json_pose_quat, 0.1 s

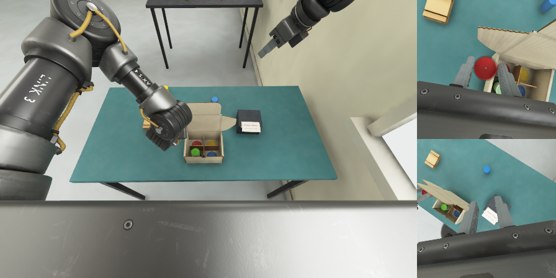R 611 -187 425, 36 35 -86, 71 -70 1, 30. L 467 138 164, 57 4 -82, 7 -100 0, 43. Base. Head 0 60. Camera 116 -1 716, 50 0 -87, 0 -100 0
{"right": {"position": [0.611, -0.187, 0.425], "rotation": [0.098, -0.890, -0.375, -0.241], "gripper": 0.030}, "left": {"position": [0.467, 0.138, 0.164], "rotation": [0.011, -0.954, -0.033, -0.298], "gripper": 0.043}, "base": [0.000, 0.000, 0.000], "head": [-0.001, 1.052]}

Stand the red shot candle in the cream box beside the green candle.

{"right": {"position": [0.611, -0.186, 0.424]}, "left": {"position": [0.476, 0.087, 0.159], "rotation": [0.006, -0.956, -0.016, -0.294], "gripper": 0.034}}
